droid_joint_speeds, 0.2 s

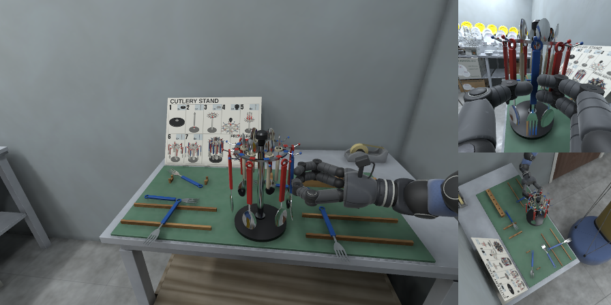R joints 15 71 -59 91 -2 61 132, 584 -387 179, 25 97 -3, 97 -25 0, 6, tips 0 -15 158, 15 13 161, -15 13 160. Torso joints 895. Base. Camera 76 -320 504, 88 16 -44, 15 -99 -5

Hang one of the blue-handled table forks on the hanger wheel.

[0.53, -0.13, -0.27, -0.29, -0.88, 0.37, -0.56, 1.00, 0.000, 0.000, 0.000, 0.000, 0.000, 0.000, 0.000, 0.000, 0.000, 0.004, 0.000, 0.000, 0.00]
